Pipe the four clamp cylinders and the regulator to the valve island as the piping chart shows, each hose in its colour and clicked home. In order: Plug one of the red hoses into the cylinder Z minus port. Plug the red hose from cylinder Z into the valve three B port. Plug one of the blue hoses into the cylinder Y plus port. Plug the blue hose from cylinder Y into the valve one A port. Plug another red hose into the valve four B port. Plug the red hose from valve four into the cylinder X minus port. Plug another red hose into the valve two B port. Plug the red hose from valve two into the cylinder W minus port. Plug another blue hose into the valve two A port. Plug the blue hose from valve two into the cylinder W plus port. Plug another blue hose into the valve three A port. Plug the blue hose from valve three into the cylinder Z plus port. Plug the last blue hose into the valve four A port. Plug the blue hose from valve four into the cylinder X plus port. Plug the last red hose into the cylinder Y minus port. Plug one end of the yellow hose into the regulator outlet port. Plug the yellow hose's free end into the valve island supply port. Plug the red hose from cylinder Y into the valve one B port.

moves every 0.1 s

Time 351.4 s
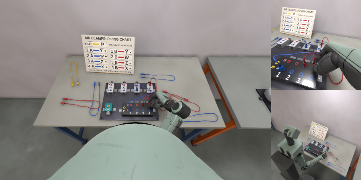C556 R529679346451587505509499600000t520544649i522571651m508554576r487552567e508662250 E500556

Rt501512496i502486495
Rt501514495i502484494
Rt501516495i503482494
Rt501519493i503481493
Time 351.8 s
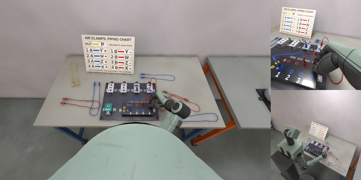C556 R529680346451587505509499600000t520544649i522570651m508554576r487552567e508662250 E500556

Rt502521493i504479493
Rt502521492i504478492
hold
Ri502478491
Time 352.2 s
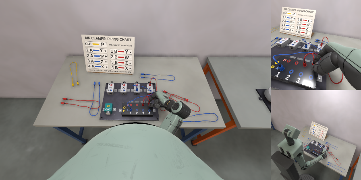C556 R529680346451587505509499600000t520545648i524571651m508554576r487552567e507662250 E500556

hold
hold
R499502500
R500503500
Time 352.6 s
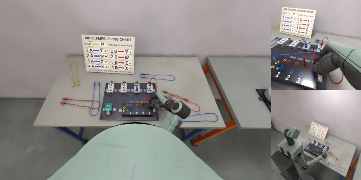C556 R529680346451587505509499600000t520544648i521570651m508554576r487552567e508662250 E500556

R500504500
R499505500
R499506499
R499506499
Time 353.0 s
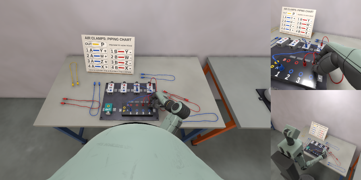C556 R529681346451587506509499600000t520544648i521570651m508554576r487552567e507662249 E500556

hold
hold
hold
R500502500t500513496i502485496
R500500500t500503499i501497499
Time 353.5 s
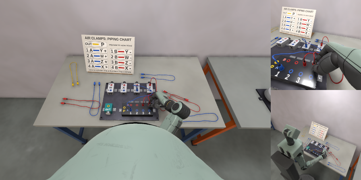C556 R529680346451587505509499600000t520544648i521571651m508554576r487552567e507662249 E500556

R500499500t500499500i500501500
hold
R499500501t500499500
R499499501i500500499
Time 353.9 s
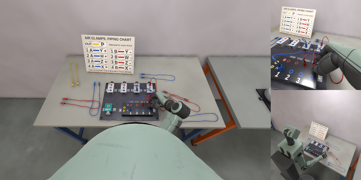C556 R529680346451587505509499600002t520542649i521573651m508554576r487552567e507662249 E500556

R499499501t500497500i499503500
R499499500i499503499
R499499500t500497500
Rt500499500i500501500m500499503r500498503
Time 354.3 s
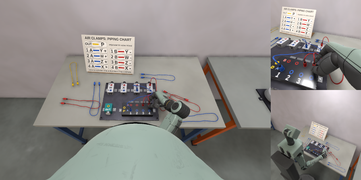C556 R528680346451587505509499600007t520539649i521575650m508554576r487552567e507662249 E500556

Ri500499500m500498505r500497507
Rm500499509r500497508
Rt499502500i500497500m500500511r500498509
R499500500t500505500i501495500
